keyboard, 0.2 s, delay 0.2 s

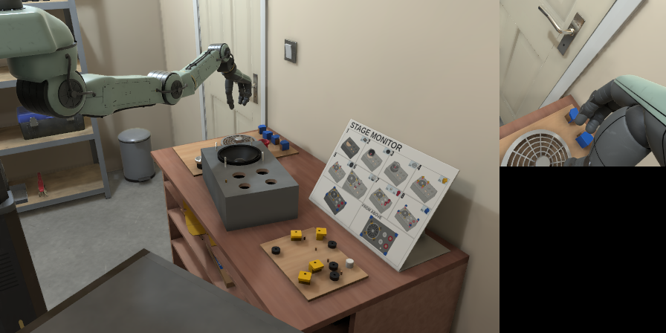R -61 554 1716, 0 100 0, 61 0 79, 49, tips 19 22 149, 31 90 150, 8 90 150, -13 49 79. Base. Camera 747, -1 45 90, 100 2 0

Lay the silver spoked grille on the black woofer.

> f19
